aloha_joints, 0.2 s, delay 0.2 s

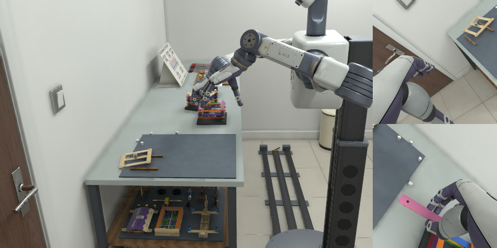R joints 73 61 -85 112 49 -61 56, 559 -255 143, 0 0 -100, 100 8 0, 15, tips 15 31 125, 24 61 126, 7 62 125, -10 40 63, -21 39 57. L joints 66 106 -40 133 94 -73 33, 374 388 368, 0 0 -100, -100 0 0, 96, tips 15 12 123, 21 -106 124, 4 -106 125, -13 -107 122, -28 -104 102. Torso joints 748. Base. Camera 236 1556 761, 20 -91 -37, -98 -20 -6
[1.160, 1.851, -0.706, 2.324, 1.634, -1.278, 0.583, 1.00, 0.015, 0.012, 0.123, 0.021, -0.106, 0.124, 0.004, -0.106, 0.125, -0.013, -0.107, 0.122, -0.028, -0.104, 0.102, 1.269, 1.070, -1.479, 1.962, 0.847, -1.056, 0.979, 0.16, 0.015, 0.031, 0.125, 0.024, 0.061, 0.126, 0.007, 0.062, 0.125, -0.010, 0.040, 0.063, -0.021, 0.039, 0.057, 0.748, 0.000, 0.000, 0.000]

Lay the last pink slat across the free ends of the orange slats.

[1.160, 1.848, -0.701, 2.321, 1.636, -1.285, 0.583, 1.00, 0.015, 0.012, 0.123, 0.021, -0.106, 0.124, 0.004, -0.106, 0.125, -0.013, -0.107, 0.122, -0.028, -0.104, 0.102, 1.303, 1.205, -1.486, 1.788, 1.055, -0.890, 0.667, 0.00, 0.015, 0.035, 0.124, 0.024, 0.059, 0.125, 0.007, 0.060, 0.125, -0.010, 0.041, 0.063, -0.021, 0.039, 0.057, 0.746, 0.000, 0.000, 0.000]
